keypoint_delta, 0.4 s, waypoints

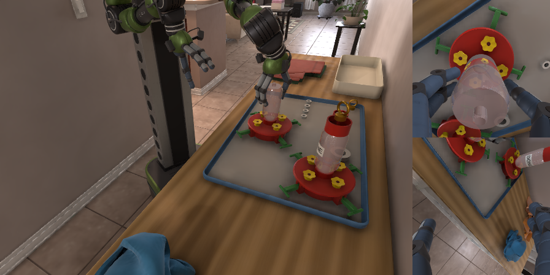R -37 282 738, 45 76 -47, 40 -64 -66, 126, tips 0 -75 146, 12 74 147, -12 74 147. L 202 370 742, 0 100 -1, 88 1 48, 59, tips 0 39 145, 12 -37 147, -12 -37 147. Base. Camera 510, -3 57 82, 100 5 0

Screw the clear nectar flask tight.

R500500500i500500500m500500500 L500498500478500500527501503t500493500i500504500m500507500 B500500500
